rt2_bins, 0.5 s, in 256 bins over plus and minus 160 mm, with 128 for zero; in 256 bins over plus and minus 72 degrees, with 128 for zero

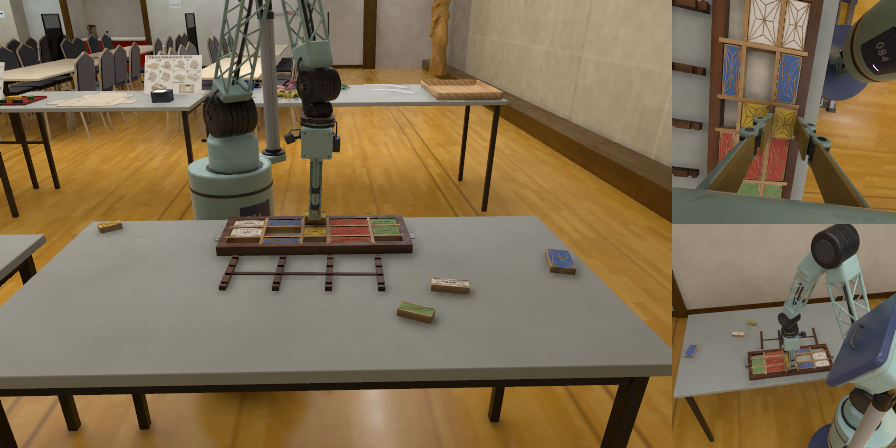R 491 -46 70, -7 0 -100, -72 69 6, 43. Base. Camera 1429 -899 585, -65 64 -41, 71 71 0

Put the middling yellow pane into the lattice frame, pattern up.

0 131 128 122 128 126 127 207 128 128 128
